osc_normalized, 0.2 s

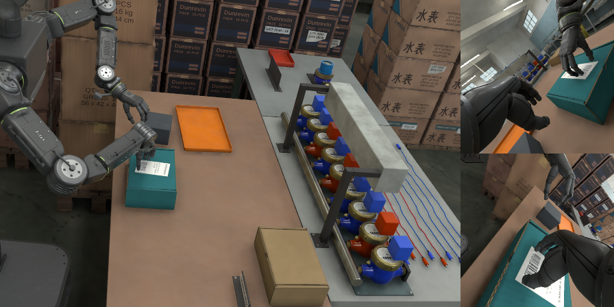R 481 -39 938, 0 0 -100, 11 99 0, 52, tips 13 8 105, 18 70 105, 3 76 105, -11 71 102, -23 72 92. L 450 145 990, 38 -19 -91, -81 40 -42, 32, tips 13 -17 105, 18 -61 105, 3 -62 105, -10 -62 102, -24 -63 92. Base. Camera 526 -1578 2053, 14 82 -55, 98 -5 18

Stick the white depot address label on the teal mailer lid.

[0.238, -0.016, 0.014, 0.000, 0.000, 0.000, 0.04, 0.000, 0.020, -0.001, 0.000, -0.006, 0.000, 0.000, -0.021, 0.000, 0.000, 0.000, 0.000, 0.000, 0.000, 0.000, 0.000, 0.000, 0.000, 0.000, 0.000, 0.000, 0.20, 0.000, 0.000, 0.000, 0.000, 0.000, 0.000, 0.000, 0.000, 0.000, 0.000, 0.000, 0.000, 0.000, 0.000, 0.000, 0.000, 0.000, 0.000]
